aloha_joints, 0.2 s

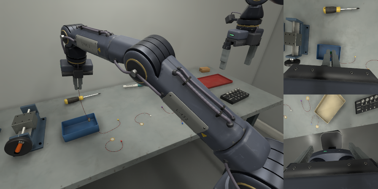R joints -43 22 -2 83 -14 89 44, 377 -11 306, 0 0 -100, 0 -100 0, 110. L joints 24 45 -6 31 -15 76 -24, 608 570 206, 25 17 -95, 11 -98 -15, 5. Torso joints 510. Camera -35 505 521, 80 -28 -53, -33 -94 -2
[0.420, 0.793, -0.107, 0.546, -0.256, 1.327, -0.426, 0.04, -0.759, 0.377, -0.028, 1.452, -0.248, 1.553, 0.766, 1.00, 0.510]

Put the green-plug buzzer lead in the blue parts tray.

[0.434, 0.829, -0.103, 0.563, -0.247, 1.288, -0.420, 0.00, -0.759, 0.377, -0.028, 1.451, -0.248, 1.553, 0.767, 1.00, 0.510]
